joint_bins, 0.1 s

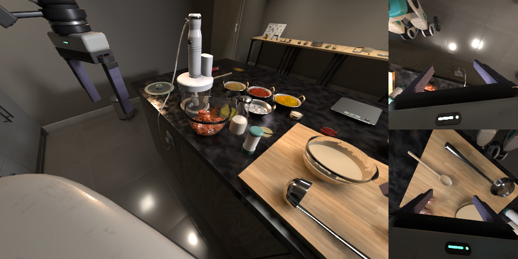R joints 130 62 -114 104 -70 97 -141, 420 -334 141, 0 0 -100, 0 100 0, 128. L joints 9 122 9 110 126 -95 21, 327 409 206, 0 0 -100, 0 100 0, 128. Torso joints 353. Base. Head 27 43. Camera 144 38 408, 65 33 -68, 46 -89 0

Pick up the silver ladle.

128 129 128 129 128 128 128 255 128 128 128 128 128 128 128 255 128 128 128 131 128 128
